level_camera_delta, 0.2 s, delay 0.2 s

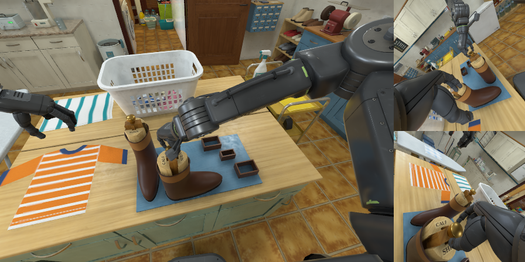R -79 395 281, 0 100 0, -78 0 63, 21, tips 11 16 105, 15 62 105, 5 37 59, -8 35 53, -18 34 47. L -353 297 268, 0 100 -1, -89 0 -47, 52, tips 13 -7 105, 20 -72 105, 6 -72 105, -8 -34 55, -18 -33 50. Base. Head -6 48. Camera 716, 0 74 67, 100 0 0

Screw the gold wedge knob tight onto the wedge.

R500501500500500500480t490515500i510485498m500500500r500500500l500500499 L500500500500500500501t500500500i500500500m500500500r500500500l500500500 B500500500 E500500
